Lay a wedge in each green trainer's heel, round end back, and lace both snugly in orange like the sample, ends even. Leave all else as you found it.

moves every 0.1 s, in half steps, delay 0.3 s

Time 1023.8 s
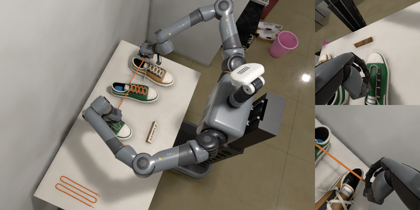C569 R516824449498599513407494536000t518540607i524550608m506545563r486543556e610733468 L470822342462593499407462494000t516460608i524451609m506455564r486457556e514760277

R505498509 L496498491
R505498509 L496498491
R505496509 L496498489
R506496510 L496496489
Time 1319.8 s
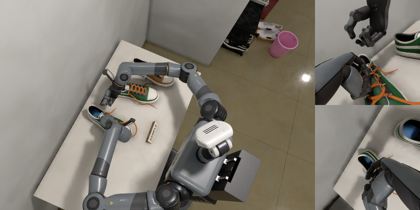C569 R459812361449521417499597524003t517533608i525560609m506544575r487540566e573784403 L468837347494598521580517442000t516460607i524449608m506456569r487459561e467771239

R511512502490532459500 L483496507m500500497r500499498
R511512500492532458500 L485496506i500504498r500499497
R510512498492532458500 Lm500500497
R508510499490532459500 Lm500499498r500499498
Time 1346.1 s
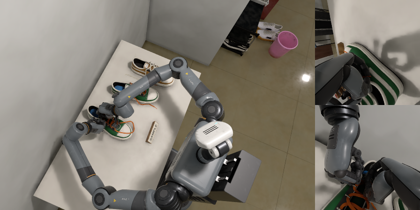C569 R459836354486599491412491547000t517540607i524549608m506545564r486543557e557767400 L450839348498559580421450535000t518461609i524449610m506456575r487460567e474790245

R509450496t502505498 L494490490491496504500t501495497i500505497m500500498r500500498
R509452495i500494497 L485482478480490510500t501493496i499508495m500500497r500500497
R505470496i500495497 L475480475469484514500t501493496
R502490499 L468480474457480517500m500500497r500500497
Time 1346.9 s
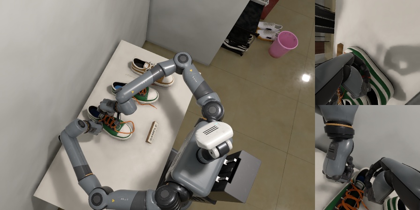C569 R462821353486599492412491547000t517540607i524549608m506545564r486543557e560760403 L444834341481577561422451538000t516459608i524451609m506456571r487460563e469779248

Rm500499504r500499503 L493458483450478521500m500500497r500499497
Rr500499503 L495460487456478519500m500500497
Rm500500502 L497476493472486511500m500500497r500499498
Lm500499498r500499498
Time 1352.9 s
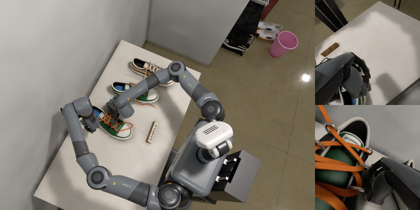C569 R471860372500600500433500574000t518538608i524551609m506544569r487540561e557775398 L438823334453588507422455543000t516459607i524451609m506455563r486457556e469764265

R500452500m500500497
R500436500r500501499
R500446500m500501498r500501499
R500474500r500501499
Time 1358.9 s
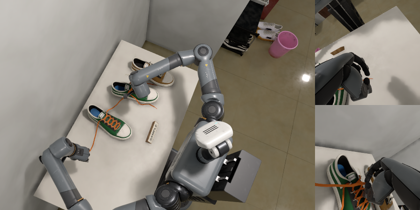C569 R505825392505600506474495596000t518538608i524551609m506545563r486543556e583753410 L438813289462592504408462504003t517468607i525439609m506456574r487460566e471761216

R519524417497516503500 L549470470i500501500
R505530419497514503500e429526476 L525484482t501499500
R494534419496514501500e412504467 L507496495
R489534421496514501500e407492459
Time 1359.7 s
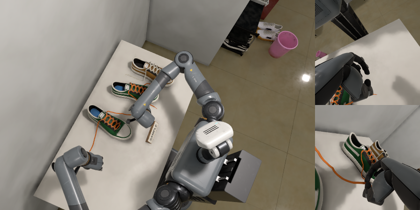C569 R511836358501600501496499600000t518538608i524551609m506545563r486543556e555759400 L451806281463593504407462504004t518468608i525439609m506456575r487460567e477756205

R503558469498504501500e465520466
R504564481e480536476
R506558489
R504532494
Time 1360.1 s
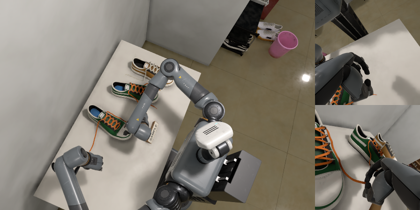C569 R510846345500600500502500600000t518538608i524551609m506545563r486543556e542761390 L451806281463593504407462504003t518468608i525439609m506456575r487460567e477756205

hold
hold
hold
hold
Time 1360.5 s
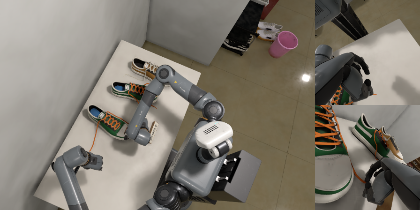C569 R511856343500600500503500600000t518538608i524551609m506545563r486543556e541765387 L451806281463593504407463504003t518468608i525439609m506456575r487460567e477756205

Rt501505498i500496497m500499502r500500502
Rt500500499i500503499m500499507r500499505
Rt500496500i501508500r500498509
Rt500494500i501509500m500498508r500498508
Rm500500506
hold
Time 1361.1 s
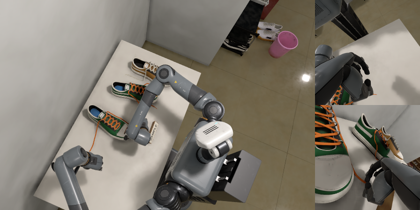C569 R511856343500600499503501600000t518538607i524553609m506544567r487542559e541765388 L451806281463593504407463504003t518468608i525439609m506456575r487460567e477756205

Rr500500501
R501498502
R503472503
R505440507t500501500
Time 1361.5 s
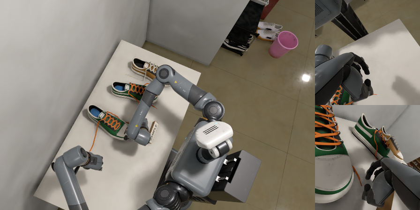C569 R511856343500600499503501600004t518532607i525561609m506544574r487540566e541765388 L451806281463593504407463504003t518468608i525439609m506456575r487460567e477756205

R505422509
R507420508e511432511 Le499500498
R513420506e508422505
R517418506e513416501
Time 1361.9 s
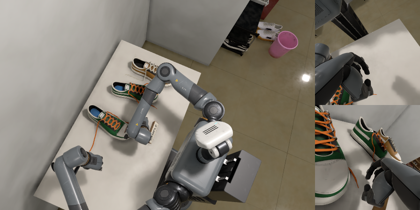C569 R511845344499600499503501600004t518532607i525561609m506544575r487540567e543758391 L451806281463593504407463504003t518468608i525439609m506456575r487460567e477756205

R523416504e524422508
R529416502e529420502
R531416503e532426500
R531418503e537434503
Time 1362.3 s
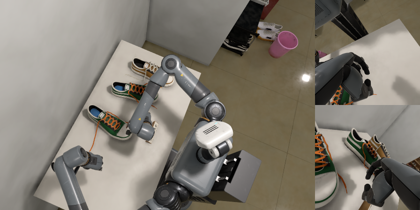C569 R514829346499600499503501600003t518533607i525561609m506544575r487540567e546741392 L451806281463593504407463504003t518468608i525439609m506456575r487460567e477756205

R520446501e528454500
R506480500
hold
hold
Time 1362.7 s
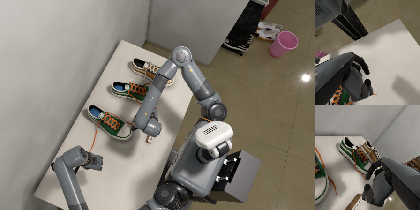C569 R521811346499600499503501600003t518533607i525561609m506544575r487540567e554727393 L452806281463593504407463504003t518468608i525439609m506456575r487460567e477756205

hold
hold
hold
hold
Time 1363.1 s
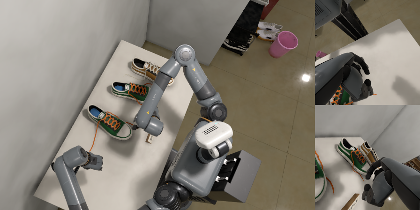C569 R521811346500600499503501600003t518533607i525561609m506544575r487540567e554726392 L451806281463593504407463504003t518468608i525439609m506456575r487460567e477756205

hold
hold
hold
hold
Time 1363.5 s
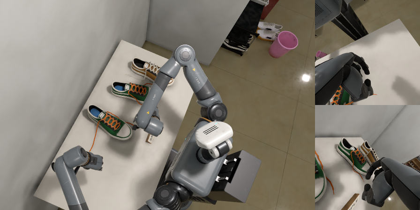C569 R521811346500600499503501600003t518533607i525561609m506544575r487540567e554726392 L451806281463593504407463504003t518468608i525439609m506456575r487460567e477756205

hold
hold
hold
hold
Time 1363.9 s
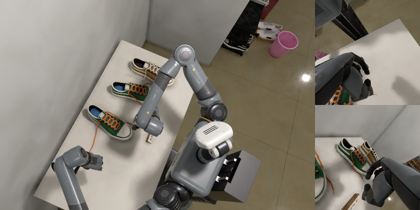C569 R521811346500600499503501600003t518533607i525561609m506544575r487540567e554727392 L451806281463593504407463504003t518468608i525439609m506456575r487460567e477756205

hold
hold
hold
hold
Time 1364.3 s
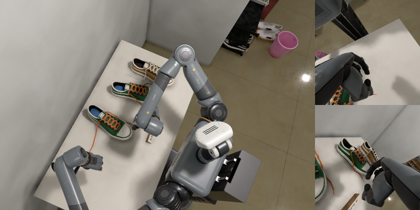C569 R521811346500600499503501600003t518533607i525561609m506544575r487540567e554727392 L451806281463593504407463504003t518468608i525439609m506456575r487460567e477756205

done
